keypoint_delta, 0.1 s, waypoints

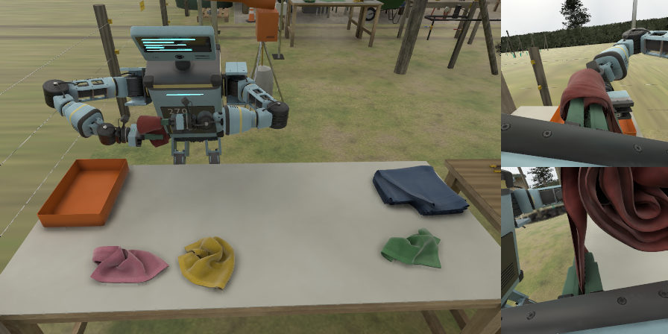R -372 676 1158, 98 13 17, 17 -1 -98, 4. L -380 591 1118, -98 -4 -17, -18 32 93, 4. Base. Camera 931, 1 58 81, 100 -1 0

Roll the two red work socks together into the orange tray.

R499501500501498496500498505 L500499500501497497500504504 B500500500
